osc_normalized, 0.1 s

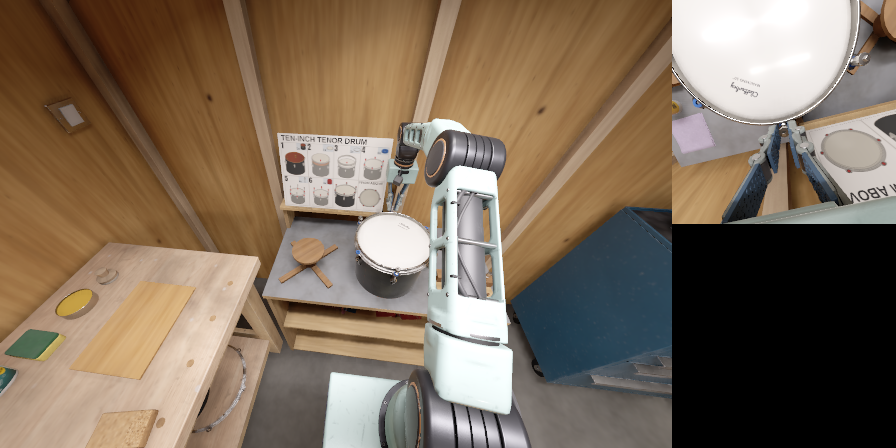R 685 -7 239, 0 0 -100, 0 100 0, 15. Base. Camera 1 144 808, 70 7 -71, 11 -99 0

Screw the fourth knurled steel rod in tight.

[0.001, -0.003, -0.001, 0.000, 0.004, -0.344, 0.89, 0.000, 0.000, 0.000]
